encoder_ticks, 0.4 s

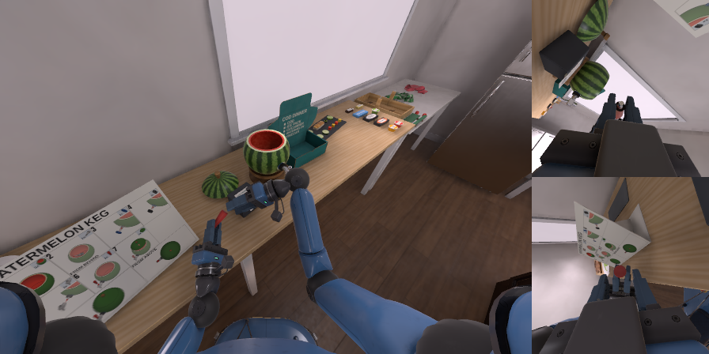R joints -17 21 113 67 -103 29, 447 103 223, -17 89 -43, 32 -36 -88, 42. L joints -30 -39 138 92 34 26, 407 171 180, 99 7 10, -13 53 84, 18. Torso joints 645. Base. Camera 114 -3 713, 70 0 -72, 0 -100 0
1854,2290,3333,2811,874,2374,42,1712,1603,3619,3099,2429,2341,18,645,0,0,2048

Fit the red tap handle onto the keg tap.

1848,2291,3334,2806,876,2377,42,1725,1597,3620,3095,2417,2351,0,645,20,-66,1977
